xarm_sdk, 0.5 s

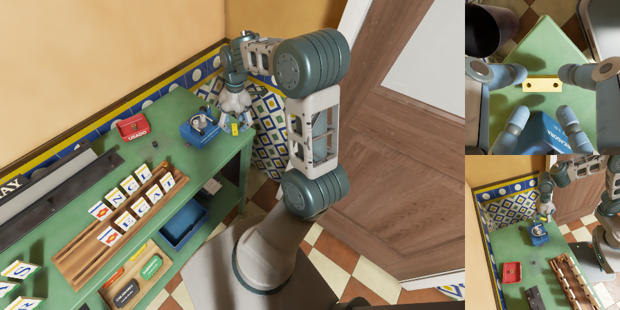R 489 -182 40, 0 0 -100, -31 95 0, 55, tips 0 -37 158, 37 0 157, 0 37 157, -37 0 157. Base. Camera 2 125 636, 50 -31 -81, -52 -85 0
arm.set_servo_cartesian([488.7, -181.8, 40.0, 179.8, -0.2, -161.6])
arm.set_gripper_position(291)
arm.move_thumb(0.0, -36.9, 157.7)
arm.move_index(36.8, 0.0, 157.5)
arm.move_middle(0.0, 37.0, 157.4)
arm.move_ring(-36.6, 0.0, 157.1)
base.move(0.0, 0.0, 0.0)

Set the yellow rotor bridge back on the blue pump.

arm.set_servo_cartesian([488.1, -181.5, 17.0, 179.8, -0.3, -162.2])
arm.set_gripper_position(239)
arm.move_thumb(0.0, -30.9, 157.7)
arm.move_index(31.8, 0.0, 157.5)
arm.move_middle(0.0, 32.0, 157.4)
arm.move_ring(-32.5, 0.0, 157.1)
